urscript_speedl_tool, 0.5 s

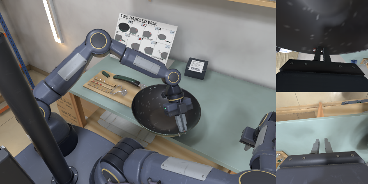R 426 645 394, 16 95 27, -85 0 52, 18. L 191 661 503, 25 80 -54, 92 -2 39, 8. Base. Camera 746, 0 67 74, 100 0 0

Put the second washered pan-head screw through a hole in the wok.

speedl(in_tool([0.000, 0.000, 0.000, 0.00, 0.00, 0.00]), a=5) # right
rq_move(214) # right
speedl(in_tool([0.001, 0.000, 0.001, 0.00, 0.00, 0.00]), a=5) # left
rq_move(227) # left
set_base([0.000, 0.000, 0.000])
